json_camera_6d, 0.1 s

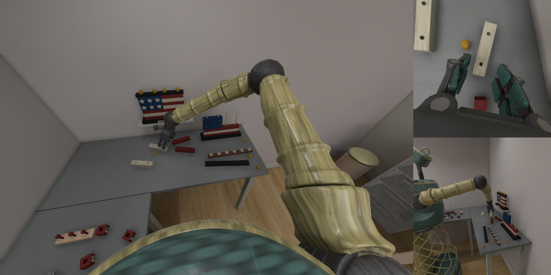R -278 34 903, -40 57 72, 30 -66 69, 52. Base. Head -12 44. Camera 727, 0 -72 -69
{"arm": {"position": [-0.278, 0.034, 0.903], "rotation": [-0.865, -0.493, -0.091, 0.301, -0.657, 0.691], "gripper": 0.052}, "base": [0.000, 0.000, 0.000], "head": [-0.203, 0.764]}

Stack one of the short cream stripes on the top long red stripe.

{"arm": {"position": [-0.278, 0.035, 0.904], "rotation": [-0.872, -0.478, -0.104, 0.280, -0.662, 0.695], "gripper": 0.052}, "base": [0.000, 0.000, 0.000], "head": [-0.203, 0.764]}
